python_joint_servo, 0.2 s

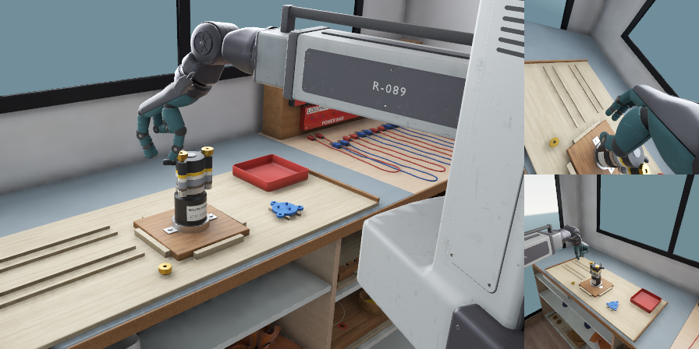R joints -36 92 41 8 -57 -13, 534 395 229, -1 -1 -100, 68 73 -2, 30, tips 14 25 121, 24 70 123, 6 70 123, -9 32 78, -18 32 70. Torso joints 710. Base. Camera -399 533 572, 87 -31 -38, -32 -95 3
arm.servo_j([-0.626, 1.613, 0.041, 0.134, -0.997, -0.231])
arm.gripper.move(0.030)
arm.move_thumb(0.014, 0.025, 0.121)
arm.move_index(0.024, 0.070, 0.123)
arm.move_middle(0.006, 0.070, 0.123)
arm.move_ring(-0.009, 0.032, 0.078)
arm.move_little(-0.018, 0.032, 0.070)
torso.move(0.710)
base.move(0.000, 0.000, 0.000)

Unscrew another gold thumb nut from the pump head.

arm.servo_j([-0.682, 1.613, 0.039, -0.176, -0.998, 0.294])
arm.move_thumb(0.015, 0.025, 0.122)
arm.move_little(-0.018, 0.033, 0.070)
